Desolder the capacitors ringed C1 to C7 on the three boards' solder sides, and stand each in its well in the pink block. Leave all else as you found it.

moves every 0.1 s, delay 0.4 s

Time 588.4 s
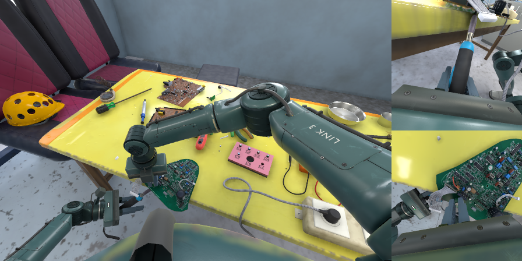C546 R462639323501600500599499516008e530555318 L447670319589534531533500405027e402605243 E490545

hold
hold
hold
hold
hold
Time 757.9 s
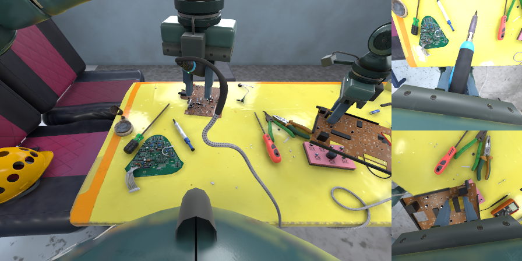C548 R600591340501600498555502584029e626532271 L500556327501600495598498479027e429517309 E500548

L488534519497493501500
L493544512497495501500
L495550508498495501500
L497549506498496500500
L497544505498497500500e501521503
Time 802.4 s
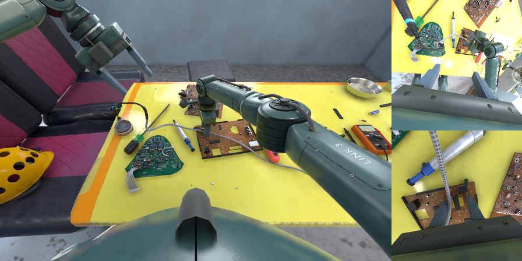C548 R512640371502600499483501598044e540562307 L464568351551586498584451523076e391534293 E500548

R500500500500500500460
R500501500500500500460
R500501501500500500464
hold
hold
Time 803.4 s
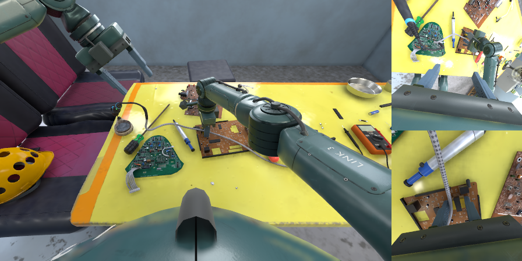C548 R512641372502600499483501599035e537562306 L464568351551586498584451523076e391534293 E500548

hold
hold
hold
hold
hold
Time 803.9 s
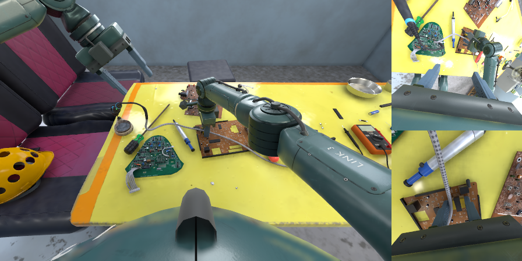C548 R512641372502600499483501599035e537562306 L464568351551586498584451523076e391534293 E500548

hold
hold
hold
hold
hold
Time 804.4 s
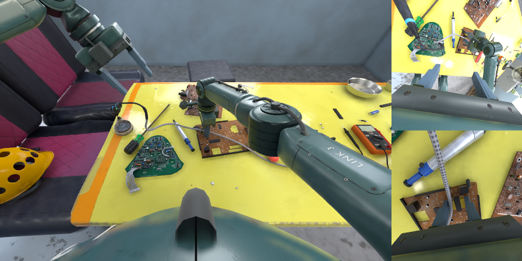C548 R512641372502600499483501599035e537562306 L464568351551586498584451523076e391534293 E500548

hold
hold
hold
hold
hold
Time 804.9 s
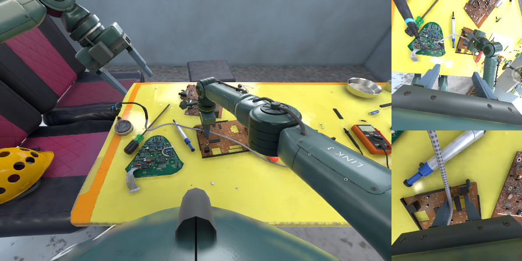C548 R512641372502600499483501599035e537562306 L464568351551586498584451523076e391534293 E500548

hold
hold
hold
hold
hold
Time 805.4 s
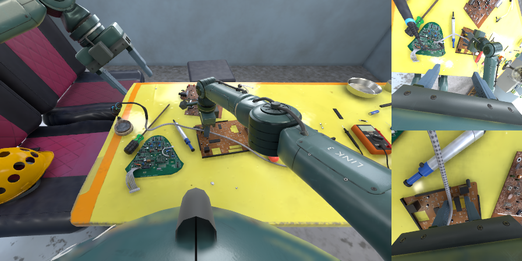C548 R512641372502600499483501599035e537562306 L464568351551586498584451523076e391534293 E500548

hold
hold
hold
hold
hold
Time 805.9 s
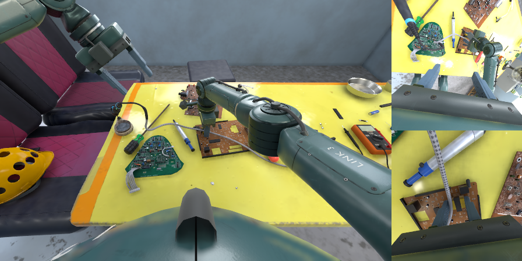C548 R512641372502600499483501599035e537562306 L464568351551586498584451523076e391534293 E500548

hold
hold
hold
hold
hold
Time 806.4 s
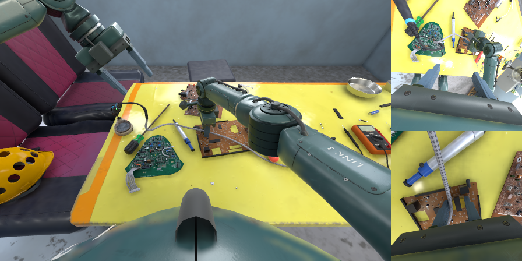C548 R512641372502600499483501599035e537562306 L464568351551586498584451523076e391534293 E500548

hold
hold
hold
hold
hold
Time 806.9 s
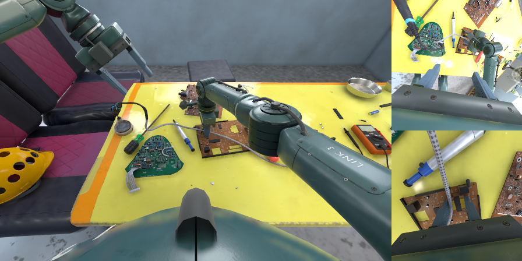C548 R512641372502600499483501599035e537562306 L464568351551586498584451523076e391534293 E500548

hold
hold
hold
hold
hold
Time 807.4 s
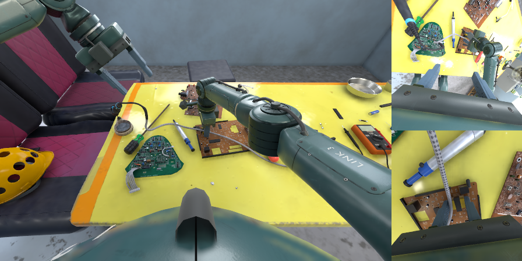C548 R512641372502600499483501599035e537562306 L464568351551586498584451523076e391534293 E500548

hold
hold
hold
hold
hold
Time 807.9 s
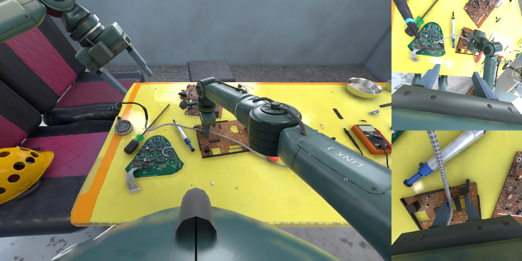C548 R512641372502600499483501599035e537562306 L464568351551586498584451523076e391534293 E500548

hold
hold
hold
hold
hold
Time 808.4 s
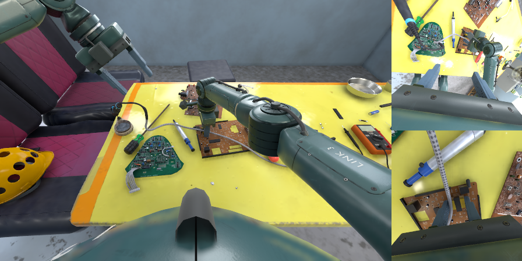C548 R512641372502600499483501599035e537562306 L464568351551586498584451523076e391534293 E500548

hold
hold
hold
hold
hold
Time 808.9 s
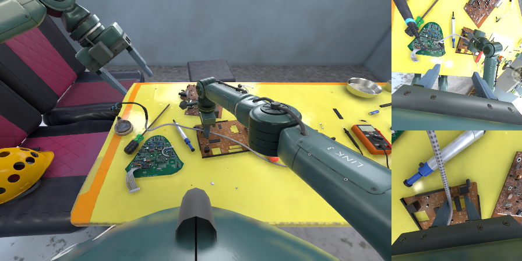C548 R512641372502600499483501599035e537562306 L464568351551586498584451523076e391534293 E500548

hold
hold
hold
hold
hold
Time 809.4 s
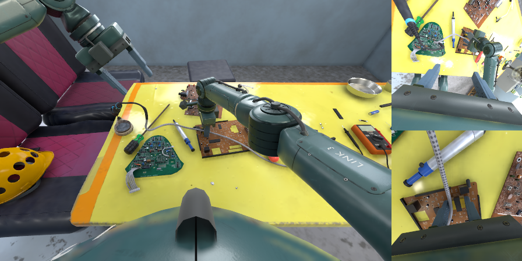C548 R512641372502600499483501599035e537562306 L464568351551586498584451523076e391534293 E500548

hold
hold
hold
hold
hold
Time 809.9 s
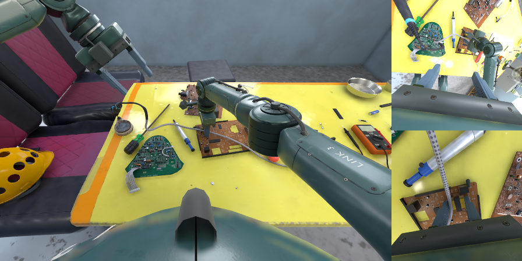C548 R512641372502600499483501599035e537562306 L464568351551586498584451523076e391534293 E500548

hold
hold
hold
hold
hold
